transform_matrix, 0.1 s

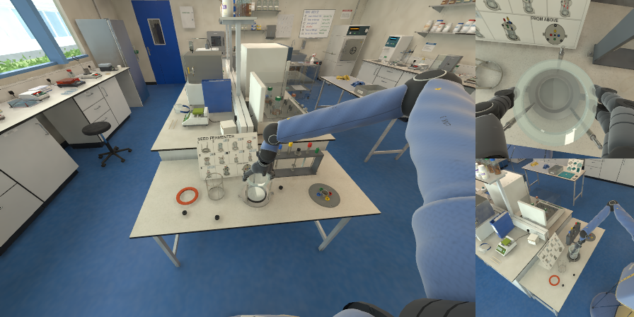R 755 -202 959, 33 3 -94, 6 -100 -1, 128, tips 0 -77 177, 15 74 178, -15 73 178. Base. Camera 142 -17 1638, 76 -9 -65, -12 -99 0
matrix: 0.941 0.063 0.332 0.755 0.056 -0.998 0.032 -0.202 0.334 -0.012 -0.943 0.959; gripper: 0.128; thumb: 0.000 -0.077 0.177; index: 0.015 0.074 0.178; middle: -0.015 0.073 0.178
base: 0.000 0.000 0.000

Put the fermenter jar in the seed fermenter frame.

matrix: 0.941 0.064 0.331 0.755 0.058 -0.998 0.029 -0.202 0.332 -0.008 -0.943 0.960; gripper: 0.117; thumb: 0.000 -0.076 0.177; index: 0.015 0.073 0.178; middle: -0.015 0.072 0.178
